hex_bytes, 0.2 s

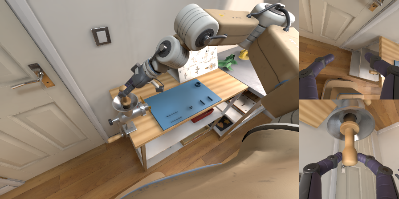R -99 322 334, -67 72 18, -28 -3 -96, 22, tips 0 -19 145, 0 20 146. L -531 315 96, -10 72 68, 68 -45 58, 60, tips 0 39 146, 0 -38 146. Base. Head -29 49. Camera 622, 0 75 66, 100 0 0

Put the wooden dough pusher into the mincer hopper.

824800833800800800F09800800800800800800800800800800800800866800800800800800800800800800800800
